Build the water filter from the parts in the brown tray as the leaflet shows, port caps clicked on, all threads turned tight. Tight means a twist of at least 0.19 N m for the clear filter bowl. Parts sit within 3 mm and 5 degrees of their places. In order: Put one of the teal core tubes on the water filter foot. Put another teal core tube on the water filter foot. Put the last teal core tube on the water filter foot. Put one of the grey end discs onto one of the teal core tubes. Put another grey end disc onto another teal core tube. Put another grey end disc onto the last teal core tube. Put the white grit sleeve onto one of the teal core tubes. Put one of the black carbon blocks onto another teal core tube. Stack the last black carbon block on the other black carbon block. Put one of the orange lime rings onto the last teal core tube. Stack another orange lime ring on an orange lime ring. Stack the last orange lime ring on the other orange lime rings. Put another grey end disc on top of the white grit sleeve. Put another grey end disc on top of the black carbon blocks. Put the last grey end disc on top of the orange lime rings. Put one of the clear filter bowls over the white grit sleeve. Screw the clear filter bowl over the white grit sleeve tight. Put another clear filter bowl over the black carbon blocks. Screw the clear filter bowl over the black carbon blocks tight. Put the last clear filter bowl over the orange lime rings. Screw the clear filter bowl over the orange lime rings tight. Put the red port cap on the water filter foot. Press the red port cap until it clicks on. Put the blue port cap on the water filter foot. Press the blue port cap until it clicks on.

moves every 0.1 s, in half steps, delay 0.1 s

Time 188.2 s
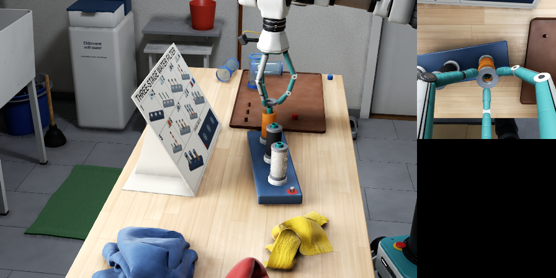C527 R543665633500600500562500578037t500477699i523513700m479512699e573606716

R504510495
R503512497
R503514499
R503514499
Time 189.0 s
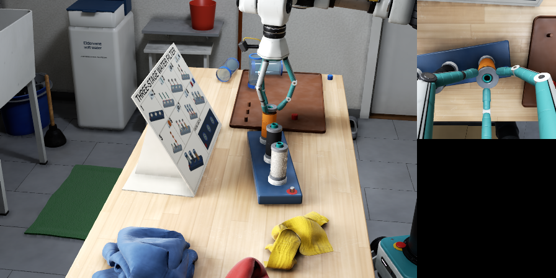C527 R543670633500600500562500578037t500477699i523513700m479512699e573608716

R503510499
hold
hold
hold
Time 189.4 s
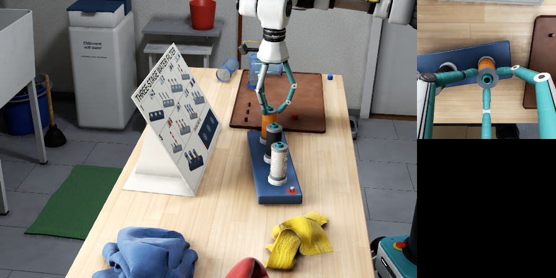C527 R543672633500600500562500578037t500477699i523513700m479512699e573609716

Rt500504499i494496498m505496499
R503496499t500501500i498499500m502499500
Rt500499500i501500500m500501500
R501492498t500499500i501501500m499501500
R501482498t500498500i502501500m499501500
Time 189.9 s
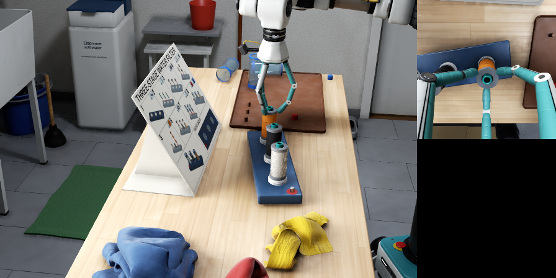C527 R543672633500600500562500578039t500476699i524514700m478513700e573609716

R503468499t500498500i502501500m498501500
R503448508t500494500i505503500m495503500
R503432526500498500500t500489500i509505500m491505500
R500434562500496500500t500488500i508505500m490505500
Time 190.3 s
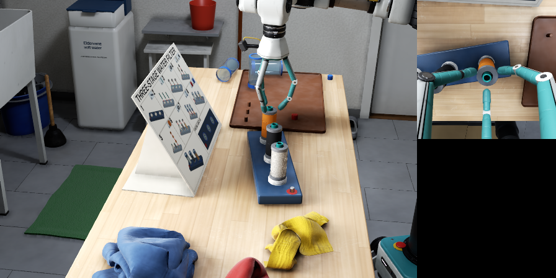C527 R543668634500600500562500578046t500472699i527515700m475515700e573607716

R502446600501490498500
R502468629501486498500
R502482644500482500500
R499492649502480501500e549506622
